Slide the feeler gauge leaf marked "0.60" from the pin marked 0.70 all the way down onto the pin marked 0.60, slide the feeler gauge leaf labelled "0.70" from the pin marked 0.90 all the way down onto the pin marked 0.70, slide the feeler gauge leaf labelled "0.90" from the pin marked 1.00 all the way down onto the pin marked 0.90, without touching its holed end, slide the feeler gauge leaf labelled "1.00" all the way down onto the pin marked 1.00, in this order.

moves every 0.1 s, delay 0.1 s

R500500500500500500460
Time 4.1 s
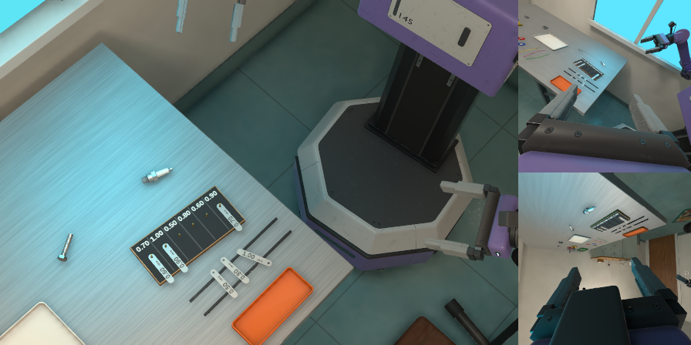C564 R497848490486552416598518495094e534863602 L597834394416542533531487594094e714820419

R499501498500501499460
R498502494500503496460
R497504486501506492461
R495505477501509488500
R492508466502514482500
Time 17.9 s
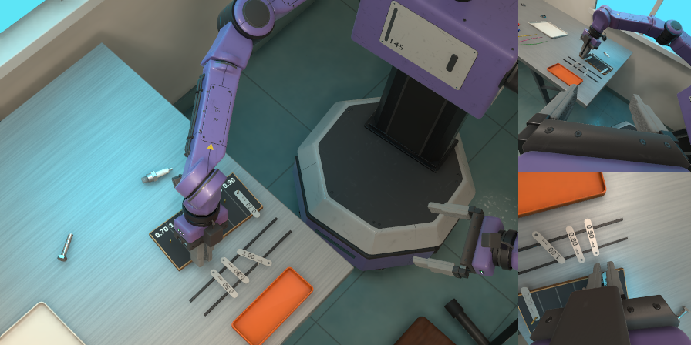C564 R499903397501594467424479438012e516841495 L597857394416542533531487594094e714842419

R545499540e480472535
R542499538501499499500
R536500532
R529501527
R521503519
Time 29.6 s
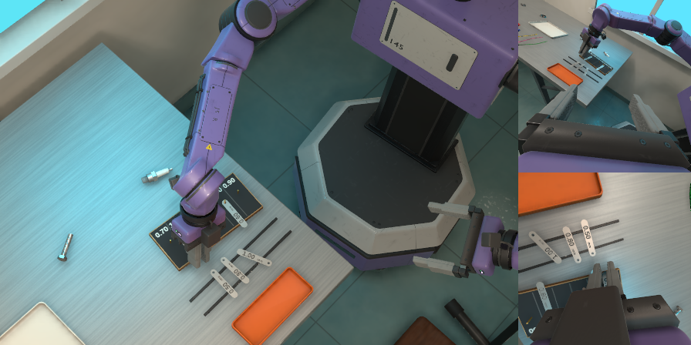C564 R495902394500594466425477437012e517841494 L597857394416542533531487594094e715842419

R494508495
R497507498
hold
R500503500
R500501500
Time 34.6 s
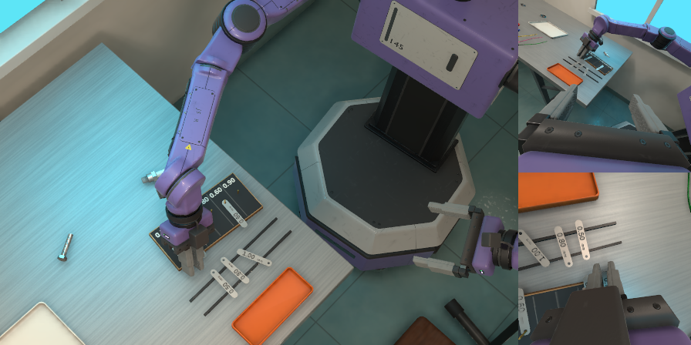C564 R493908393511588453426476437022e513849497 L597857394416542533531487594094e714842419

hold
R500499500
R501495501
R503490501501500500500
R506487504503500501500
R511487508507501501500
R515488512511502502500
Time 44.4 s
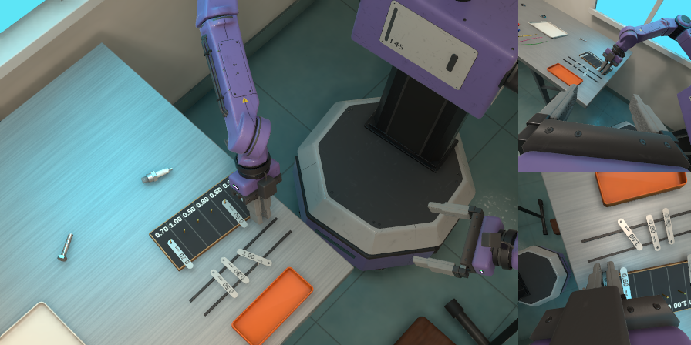C564 R527907421515591461424485437012e502834521 L597857394416542533531487594094e715842419

R499503500
R500502500
hold
hold
R500500500
hold
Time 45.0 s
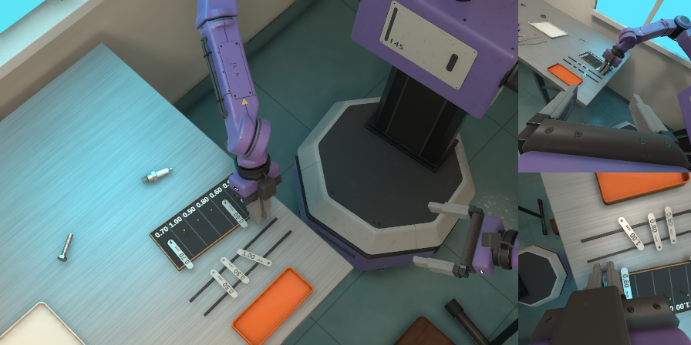C564 R527909421515591461424485437012e502834521 L597857394416542533531487594094e715842419

hold
R500500500500500500510
R500500500500500500507
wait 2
R500497500
R501492500
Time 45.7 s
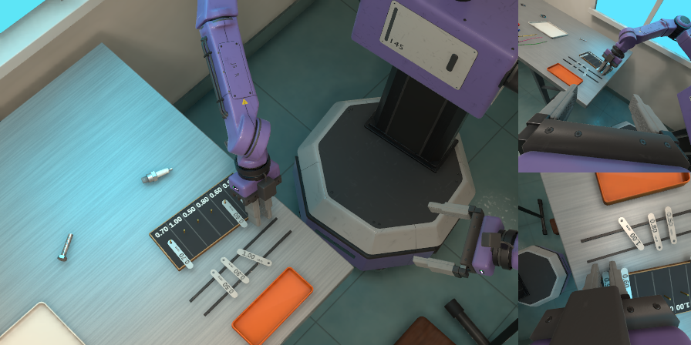C564 R527909421515591461424485437019e502834521 L597857394416542533531487594094e715842419

R501485500
R502478500500499500500
R502477499500495502500
R501480498500488506500
R500485496500479511500
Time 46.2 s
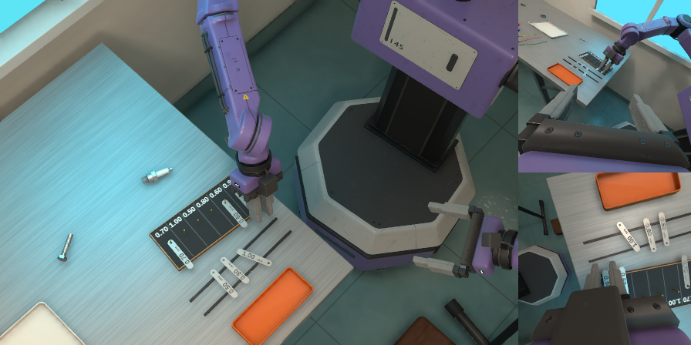C564 R527903421515591461425485436019e502832521 L597857394416542533531487594094e714842419

R499490493500469516500
R498494491500460520500
R497496491500455522500
R497497491501452522500
R496497491502451522500
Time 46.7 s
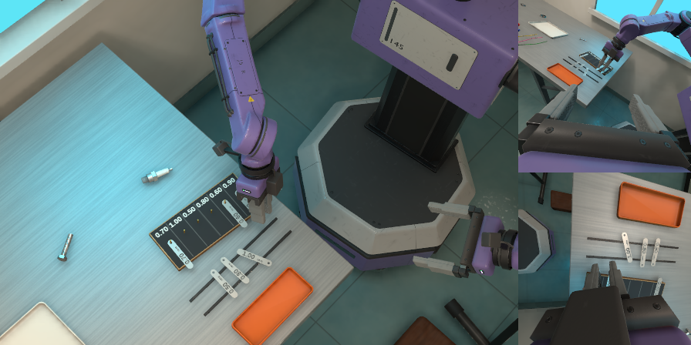C564 R527899418511594467461474412019e505829517 L597857394416542533531487594094e715842419

R496496490503450521500
R496496490504449520500
R497496490505448519500
R497497491506448518500
R497497491506448517500
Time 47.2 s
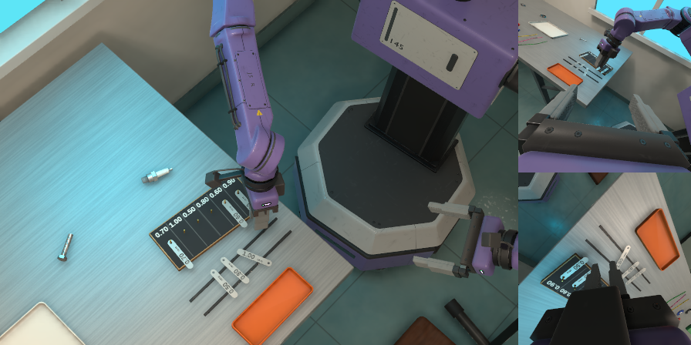C564 R525898414503597477533477408019e511827508 L597857394416542533531487594094e715842419

R497497491507448516500
R497497490508448515500
R497497490509448514500
R496496490510448513500
R496496491511447512500
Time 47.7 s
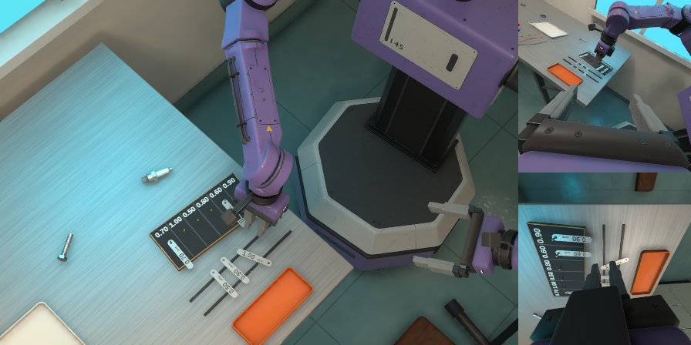C564 R524897411495599487587498451019e518826500 L597857394416542533531487594094e715842419

R496496491512447511500
R497496491513447510500
R497497490514448508500
R497497490515448507500
R497497490515448506500
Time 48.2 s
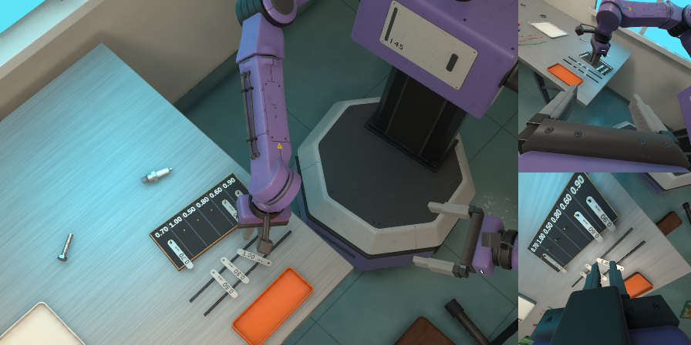C564 R522895407486599497597514521019e526828492 L597857394416542533531487594094e714842419

R497497490516448506500
R497499491516450505500
R498502492515454503500
R498507493513463502500
R498512495510473501500
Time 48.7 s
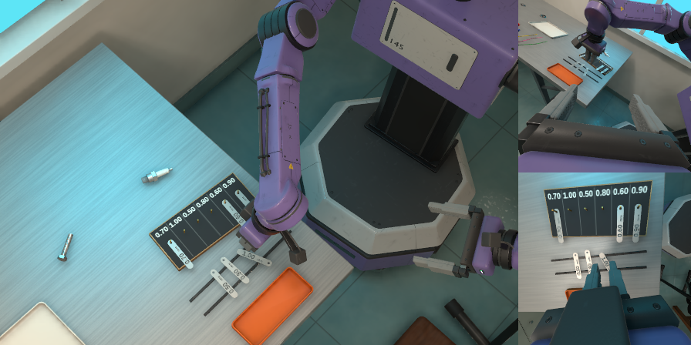C564 R521895403479598506560508580019e536833483 L597857394416542533531487594094e714842419

R499517497506483501500
R499520499
R500519499
R500516500501498500500
R500511500
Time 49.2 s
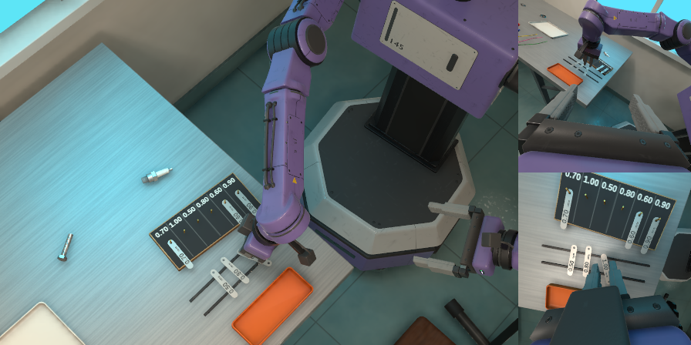C564 R520901402476597510538500592019e540839480 L597857394416542533531487594094e715842419

hold
hold
hold
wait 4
R500504500
R500508500
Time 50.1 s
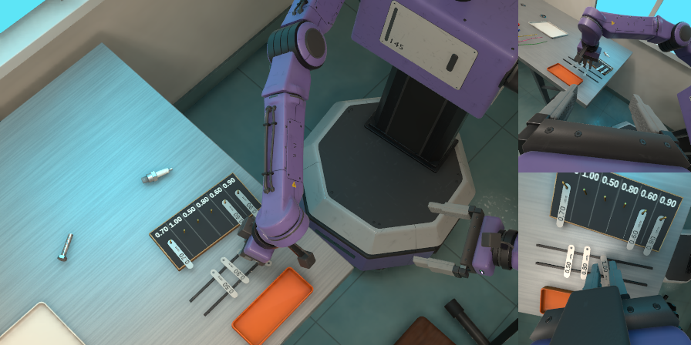C564 R520904402476597510537500593019e540840480 L597857394416542533531487594094e715842419

R499514500
R499517499499501500500
R499516500
R500512500
R501507500
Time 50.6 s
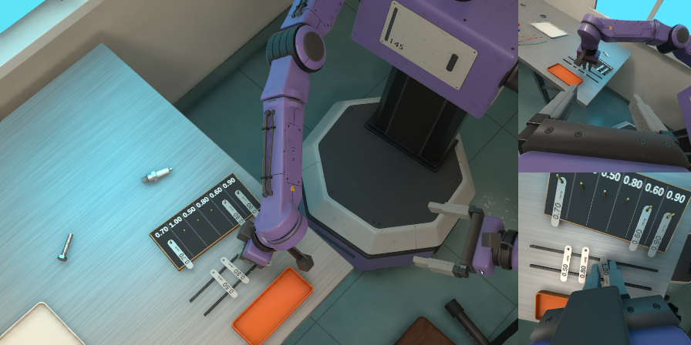C564 R520908402476597510538500593019e540843479 L597857394416542533531487594094e715842419

R502503499
R502501499
R502500499
hold
hold
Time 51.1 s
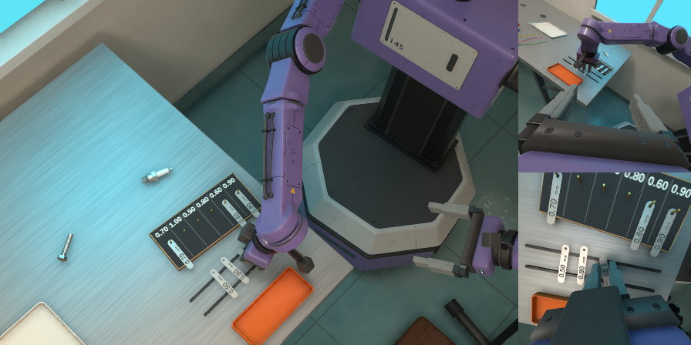C564 R521910402476597509538500592019e540844479 L597857394416542533531487594094e715842419

hold
R500500500500500500493
hold
R500500500500500500495
R500500500500500500495
hold
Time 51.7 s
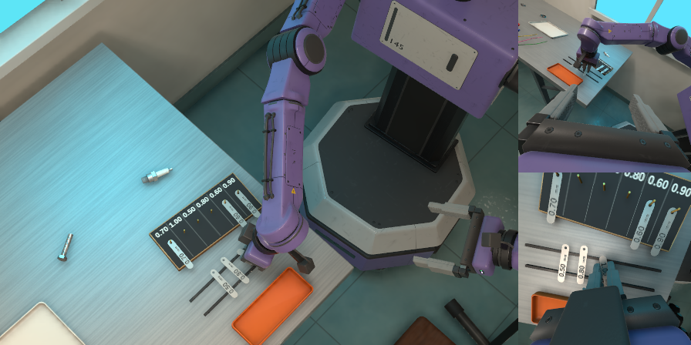C564 R521910401476597509538500592012e540844479 L597857394416542533531487594094e715842419

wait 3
R500494501
R500488501
R500480500
R500476500
R499477500499504500500
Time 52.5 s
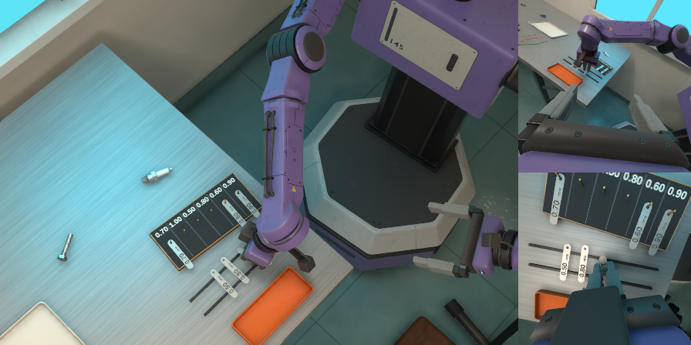C564 R521907401476597509538500592012e540842479 L597857394416542533531487594094e715842419

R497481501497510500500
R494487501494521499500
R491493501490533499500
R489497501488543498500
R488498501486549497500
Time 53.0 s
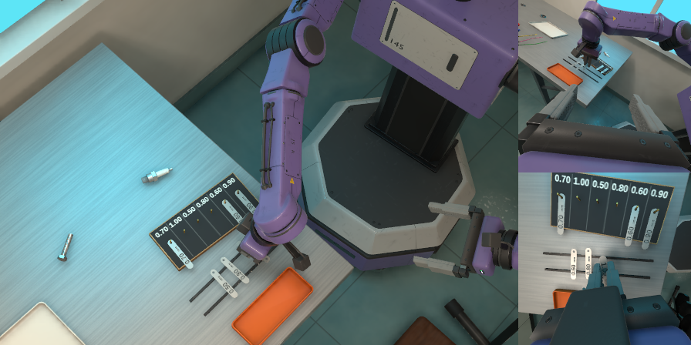C564 R519901402478597508554505584012e539839480 L597857394416542533531487594094e715842419

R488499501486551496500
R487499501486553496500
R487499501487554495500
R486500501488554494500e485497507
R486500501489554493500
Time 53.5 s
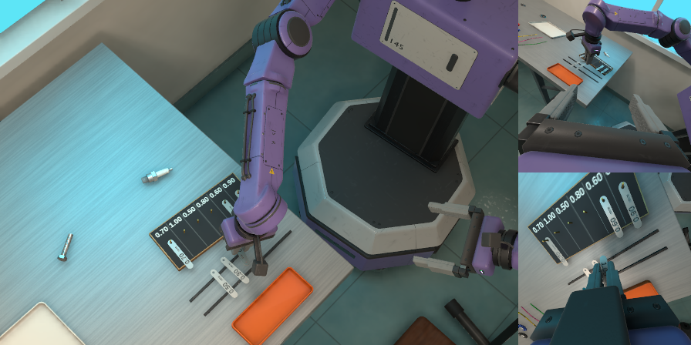C564 R515900402486599502595513529012e533838484 L597857394416542533531487594094e715842419

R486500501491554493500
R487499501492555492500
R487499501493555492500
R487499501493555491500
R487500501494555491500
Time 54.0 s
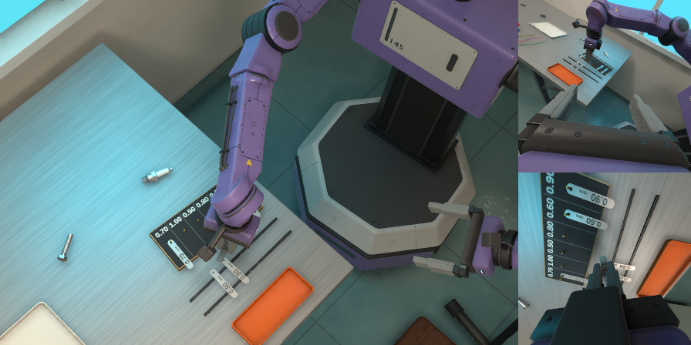C564 R509900403495600496590503456012e528838487 L597857394416542533531487594094e715842419

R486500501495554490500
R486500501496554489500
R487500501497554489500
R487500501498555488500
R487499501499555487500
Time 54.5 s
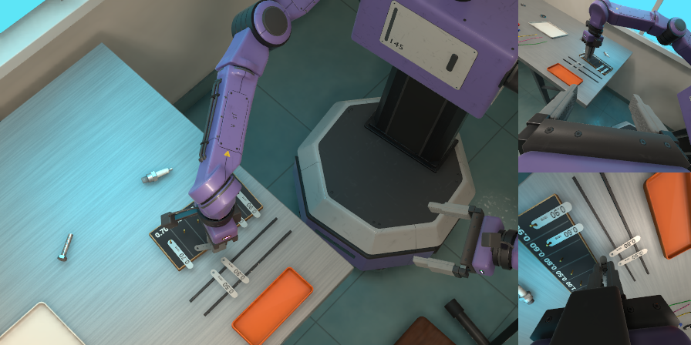C564 R504900403503599490536489407012e523839490 L597857394416542533531487594094e715842419

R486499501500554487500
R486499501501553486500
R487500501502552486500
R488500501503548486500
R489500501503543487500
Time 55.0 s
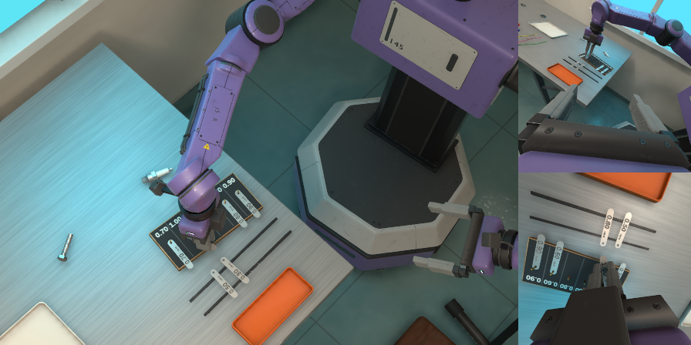C564 R499900404511598484463489408012e520841492 L597857394416542533531487594094e715842419

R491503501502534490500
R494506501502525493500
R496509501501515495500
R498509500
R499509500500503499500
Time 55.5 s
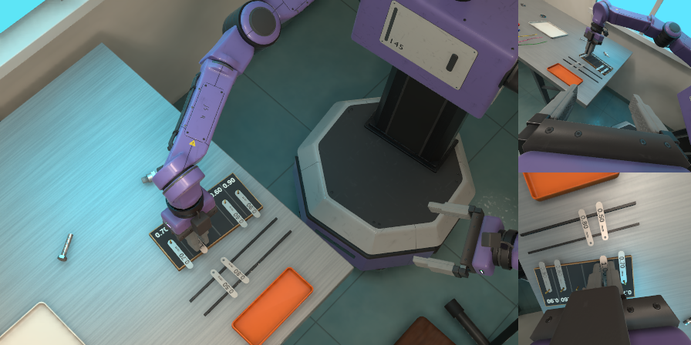C564 R496901404516597480425499434012e519843492 L597857394416542533531487594094e715842419

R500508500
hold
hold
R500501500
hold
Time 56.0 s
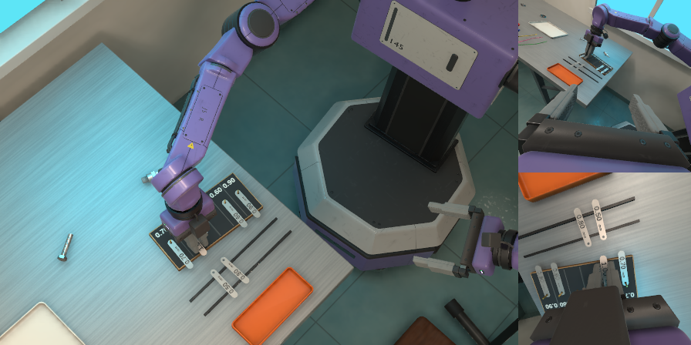C564 R495904404517597480423500436012e519845493 L597857394416542533531487594094e715842419

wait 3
R500499500498500498500
R500498500496500496500
R500497500494501493500
R500497500492501492500
R499497501492501491500
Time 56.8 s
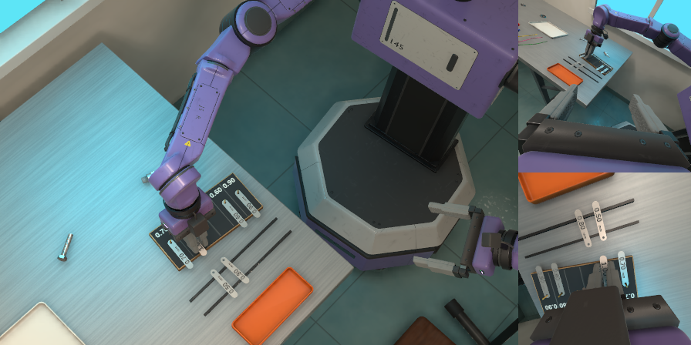C564 R496904404520595477423500436012e517845494 L597857394416542533531487594094e714842419

R500497500492500491500
R499499501494500493500
R500501500496500496500
R500502500
hold
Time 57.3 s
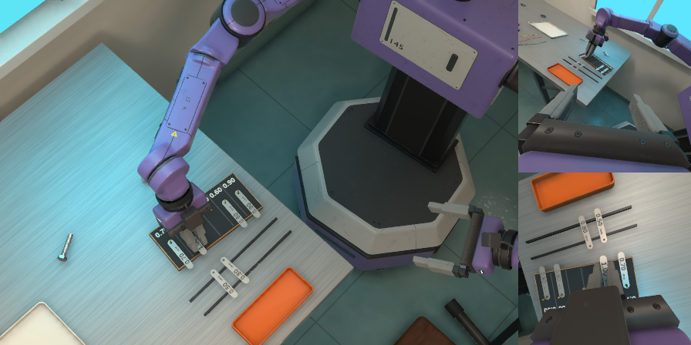C564 R495903404529590468423501436012e512846499 L597857394416542533531487594094e715842419

hold
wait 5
R500501500
R500502500
R500504500
R500504500
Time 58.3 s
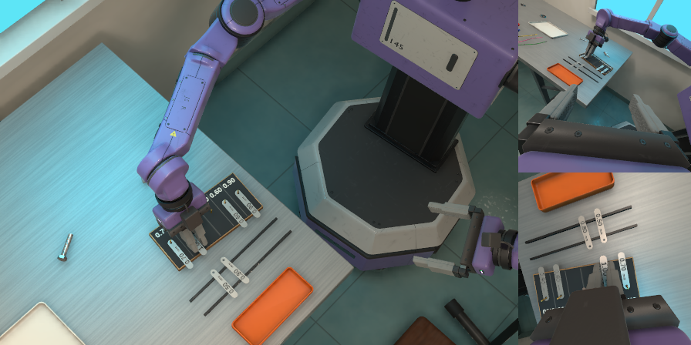C564 R495904404529590467423501436012e512847499 L597857394416542533531487594094e714842419

R500504500
R500503500
R500503501
hold
hold
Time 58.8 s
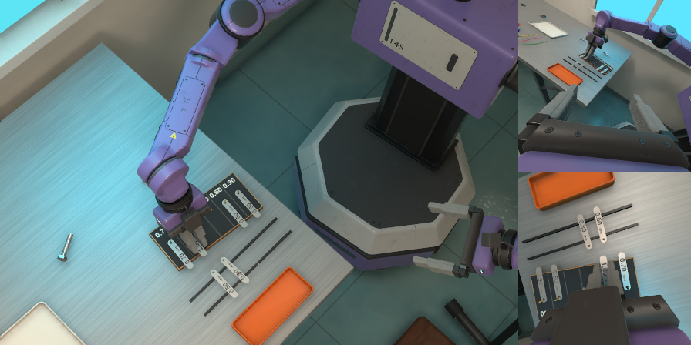C564 R495905404529590467423501436012e512847499 L597857394416542533531487594094e714842419

hold
R500500500
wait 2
R500500500499500499500
R499500500498500499500
R499500500497500497500
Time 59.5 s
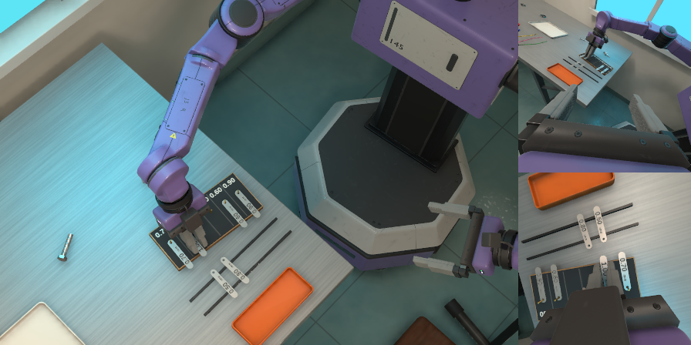C564 R495906404529590467423501436012e512847499 L597857394416542533531487594094e715842419

R500500500496500496500
R500500500495500495500
R500500500494500495500
R499501501494500495500
R500501501495500496500
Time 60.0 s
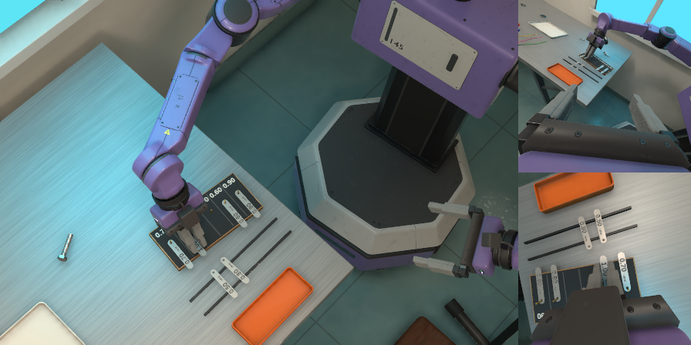C564 R495906404534586461423501436012e510849502 L597857394416542533531487594094e715842419

hold
R500501500
hold
hold
hold
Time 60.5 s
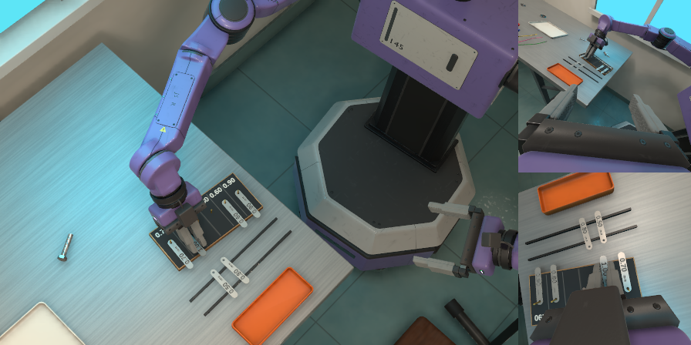C564 R495906404536583458423501436012e508850504 L597857394416542533531487594094e715842419

R500500500500500500510
R500500500500500500507
hold
hold
R500499500
R500494501
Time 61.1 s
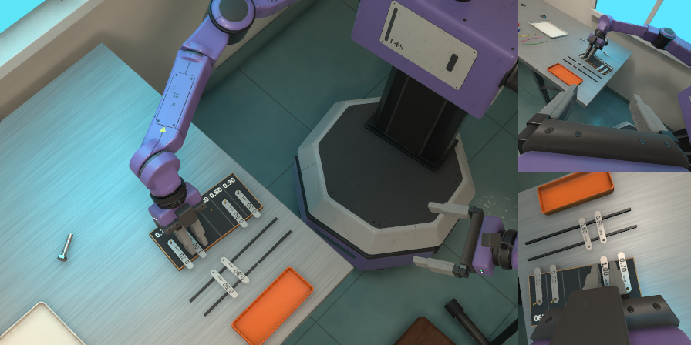C564 R495906404536583458423501436019e508850504 L597857394416542533531487594094e714842419

R501489501500500501500
R502483504500501504500e494483510
R504478508501502508500e491474517
R506474515501503514500
R509471520501504519500
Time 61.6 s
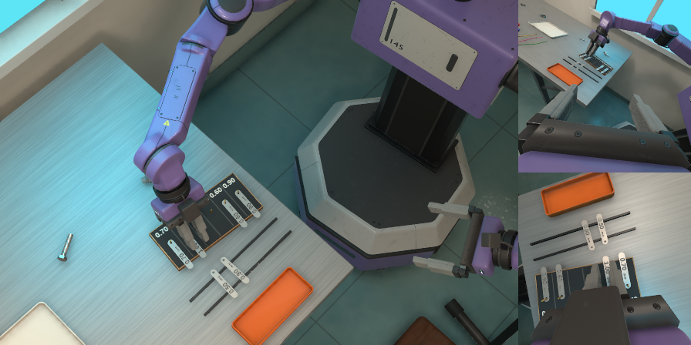C564 R496902405533585458422499437019e507846506 L597857394416542533531487594094e714842419

R511469523502504522500
R512468524502505524500
R511469524502505524500
R511470523502505523500
R509474520502504520500
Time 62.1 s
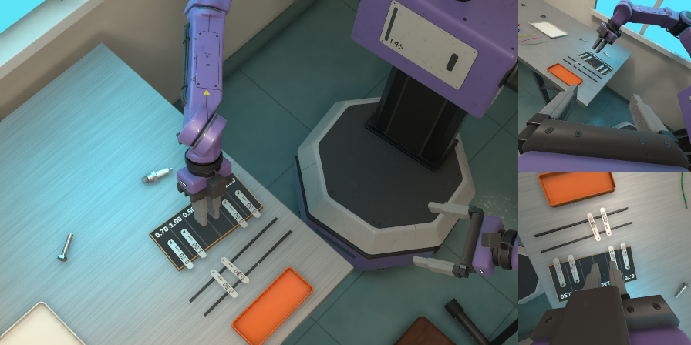C564 R500889414502592460422476442019e504829518 L597857394416542533531487594094e714842419

R507478517502503517500
R505484512501502513500
R503489509501502509500
R502493505
hold
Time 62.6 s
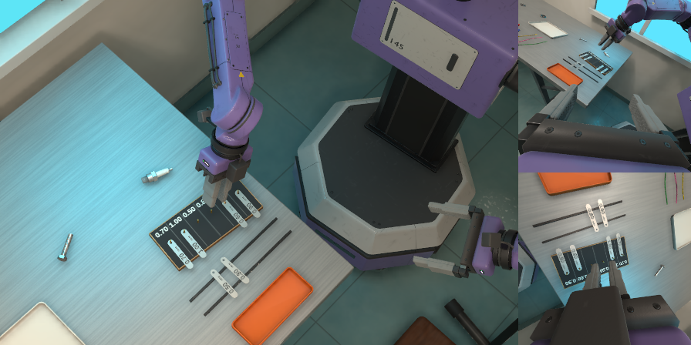C564 R503882419483591462426462444019e508818523 L597857394416542533531487594094e714842419

hold
hold
hold
hold
hold
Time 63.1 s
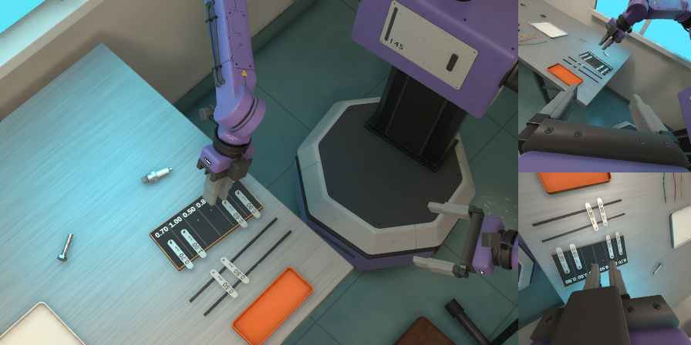C564 R503881420481591462427461444019e508817523 L597857394416542533531487594094e715842419

hold
hold
hold
hold
hold
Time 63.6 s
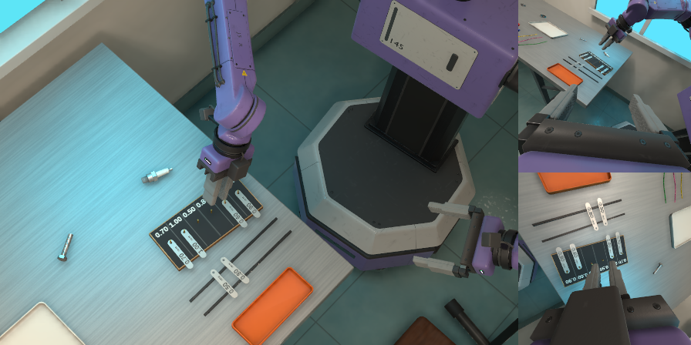C564 R503881420481591462426461444019e508817523 L597857394416542533531487594094e715842419

done
